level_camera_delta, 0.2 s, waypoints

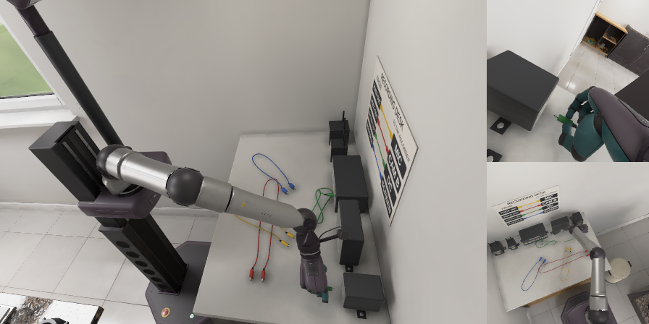R 97 878 323, 21 98 -3, -15 0 -99, 1, tips 18 34 106, 19 55 109, 7 45 62, -10 43 55, -22 42 50. Base. Camera 911, -12 68 73, 98 18 0

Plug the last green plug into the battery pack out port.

R506500498499496496499t501508496i502491494m500500500r500500500l501499501 B500500500
